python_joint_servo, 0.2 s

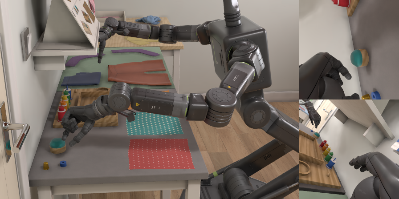R joints 80 54 -55 72 132 -57 -63, 641 -258 910, 27 50 -82, 39 72 57, 96, tips 15 -12 123, 21 106 124, 4 106 125, -13 107 122, -28 104 102. L joints 79 58 -56 70 83 -44 -70, 709 457 851, 60 37 -71, -54 84 -1, 19, tips 15 -23 124, 15 -71 125, 7 -43 74, -10 -41 66, -22 -39 60. Torso joints 155. Base. Camera 580 1683 1478, -9 -92 -38, -99 10 0
right.servo_j([1.390, 0.949, -0.953, 1.253, 2.299, -1.001, -1.092])
right.gripper.move(0.096)
right.move_thumb(0.015, -0.012, 0.123)
right.move_index(0.021, 0.106, 0.124)
right.move_middle(0.004, 0.106, 0.125)
right.move_ring(-0.013, 0.107, 0.122)
right.move_little(-0.028, 0.104, 0.102)
left.servo_j([1.372, 1.019, -0.973, 1.220, 1.454, -0.762, -1.219])
left.gripper.move(0.019)
left.move_thumb(0.015, -0.023, 0.124)
left.move_index(0.015, -0.071, 0.125)
left.move_middle(0.007, -0.043, 0.074)
left.move_ring(-0.010, -0.041, 0.066)
left.move_little(-0.022, -0.039, 0.060)
torso.move(0.155)
base.move(0.000, 0.000, 0.000)

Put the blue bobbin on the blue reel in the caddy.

right.servo_j([1.386, 0.947, -0.954, 1.249, 2.300, -1.001, -1.096])
left.servo_j([1.358, 0.984, -0.987, 1.089, 1.525, -0.713, -1.350])
left.move_index(0.014, -0.071, 0.125)
left.move_middle(0.007, -0.044, 0.074)
left.move_ring(-0.010, -0.041, 0.065)
left.move_little(-0.021, -0.039, 0.059)
torso.move(0.157)
